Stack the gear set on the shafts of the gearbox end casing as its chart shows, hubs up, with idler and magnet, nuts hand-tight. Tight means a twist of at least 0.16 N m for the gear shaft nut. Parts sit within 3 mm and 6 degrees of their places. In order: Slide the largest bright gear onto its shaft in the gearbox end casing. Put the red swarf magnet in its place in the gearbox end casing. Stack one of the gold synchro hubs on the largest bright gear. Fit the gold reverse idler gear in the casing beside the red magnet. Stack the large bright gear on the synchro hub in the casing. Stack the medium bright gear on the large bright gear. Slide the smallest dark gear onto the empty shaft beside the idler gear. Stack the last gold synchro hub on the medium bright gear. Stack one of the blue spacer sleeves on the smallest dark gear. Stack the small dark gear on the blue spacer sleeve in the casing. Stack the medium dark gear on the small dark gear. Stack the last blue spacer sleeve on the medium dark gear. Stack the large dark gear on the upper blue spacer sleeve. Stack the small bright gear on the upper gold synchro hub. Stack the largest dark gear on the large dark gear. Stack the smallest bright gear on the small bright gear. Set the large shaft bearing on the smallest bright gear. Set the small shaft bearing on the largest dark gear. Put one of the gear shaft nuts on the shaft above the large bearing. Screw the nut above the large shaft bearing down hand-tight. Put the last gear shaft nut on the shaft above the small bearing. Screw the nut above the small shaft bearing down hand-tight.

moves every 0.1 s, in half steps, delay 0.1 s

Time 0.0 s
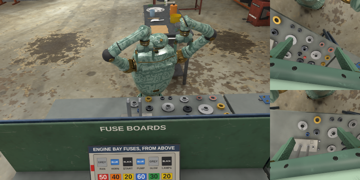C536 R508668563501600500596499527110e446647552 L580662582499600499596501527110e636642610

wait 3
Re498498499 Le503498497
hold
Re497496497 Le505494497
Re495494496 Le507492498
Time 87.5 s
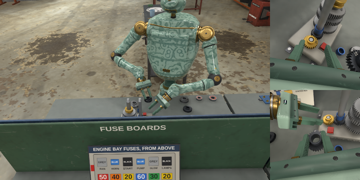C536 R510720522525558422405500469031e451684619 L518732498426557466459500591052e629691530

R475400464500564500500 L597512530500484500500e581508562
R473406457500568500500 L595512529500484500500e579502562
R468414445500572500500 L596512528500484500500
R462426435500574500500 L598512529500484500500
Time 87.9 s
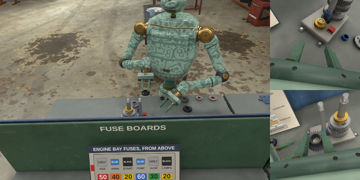C536 R504698513487558419401500516031e470696608 L539735504430558457448500585052e647692543

R465450432500568500500 L597512530500484500500
R469472433500560500500 L597512530500484500500
R476488444500546500500 L597512530500484500500
R486496463500528500500 L594512531499484502500
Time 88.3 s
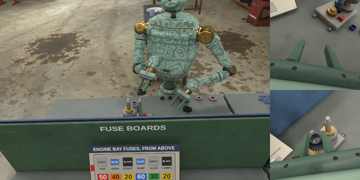C536 R496687499449558436422500563031e496696586 L561737511436558450439500579052e664688557

R494498482500514500500 L588512528499484502500e549470576
L578510525498486499500e537472569
R500500500 L562508520498488499500
L543506514500492500500
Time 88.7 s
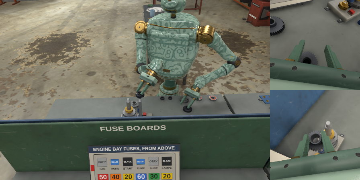C536 R494686494441558444431500573031e501693580 L581739518442557442430500571052e676679574

L522504508
hold
hold
R498512490 L499516502
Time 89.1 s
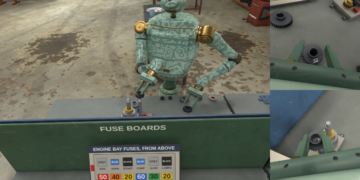C536 R494687493441558444431500573031e501693580 L585740519443557441428500570052e677678576

R496528483499500502500 L499532502
R497538487 L499532502
R500544497 L497526503
R502554501 L499514502
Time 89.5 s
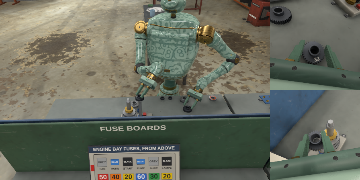C536 R493692491440557444431500573031e499693580 L585745519443557441428500569052e675680578

R502566501
R502582501 L500500500
R502592501
R502592501
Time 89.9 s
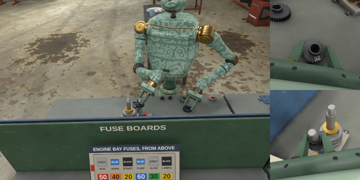C536 R493707491440557444431500573031e496695584 L585747519443557441428500569052e674681578

R502584501
R502564501
R502542501
R502520501
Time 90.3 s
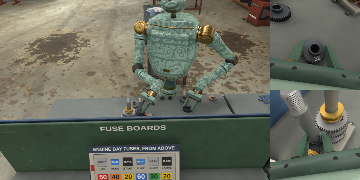C536 R493726491440557443431500573031e494696586 L585747519443557441428500569052e674682579

hold
hold
R502500501501500498511 L500500500500498500460
L502500501500498500460
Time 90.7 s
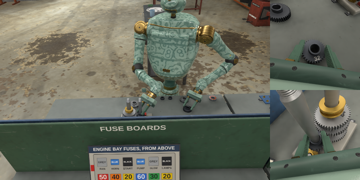C536 R493728491441557443431500572031e494696586 L585747519443557441428500569052e674682579

L500500503500500500460
L500500500500500500490
R506494508 L500486500500500500490
R522482523 L500460500500500500490
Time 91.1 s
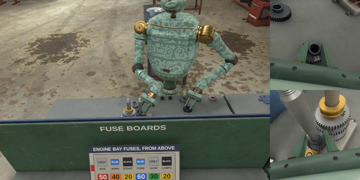C536 R493728491441558443431500572042e494696586 L585747519444557440428500569032e674682579

R530482543500496500500 L492436491500502500500
R523496560499490502500 L478424477500504500500
R503518569499480502500 L460428457499508502500
R481542570500472500500 L443446443499510502500
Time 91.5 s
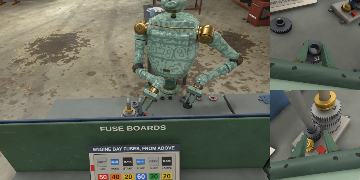C536 R499726502444557440427500568042e494700594 L582733516443558442429500570032e678677571

R471552567500470500500e403494573 L434456435500512500500
R470550561500472500500e407482563 L431456438500512500500
R475544552500476500500 L429450447499512502500
R483532540500482500500 L425442459499514502500e450514435
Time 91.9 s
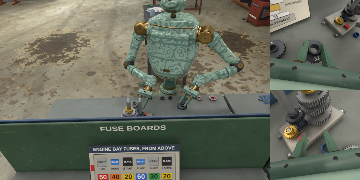C536 R493737516458557429414500551042e476699610 L567724502438558447435500576032e671679552

R490518525500490500500 L425436475499514502500
R495508512 L425432485499512502500
R497502503500498500500 L424430495500512500500
L423428502500512500500
